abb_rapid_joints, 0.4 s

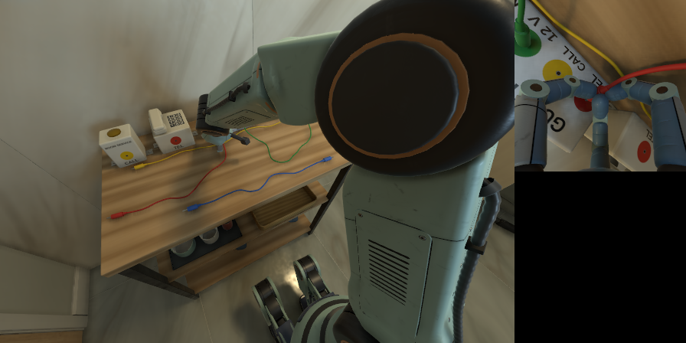R joints -15 8 106 -56 24 -45, 606 73 32, 65 -13 -75, -15 94 -30, 3, tips 0 -13 132, 9 10 133, -1 1 124. Torso joints 22. Base. Camera 88 176 460, 56 -28 -78, -44 -90 0
MoveAbsJ [-14.7,7.8,105.7,-56.4,23.5,-45.0], vmax, fine, tool0;
g_MoveTo 2.8;
Set_thumb [0.0,-13.2,132.5];
Set_index [9.2,9.7,133.4];
Set_middle [-1.4,0.8,123.7];
Set_torso [22.2];
Set_base [0.0,0.0,0.0];

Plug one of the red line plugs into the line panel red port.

MoveAbsJ [-14.4,9.8,102.6,-54.3,23.5,-47.8], vmax, fine, tool0;
g_MoveTo 0.0;
Set_thumb [0.0,1.3,122.8];
Set_index [-8.9,-4.9,117.4];
Set_middle [1.0,-0.8,123.4];
Set_base [0.2,0.0,0.0];
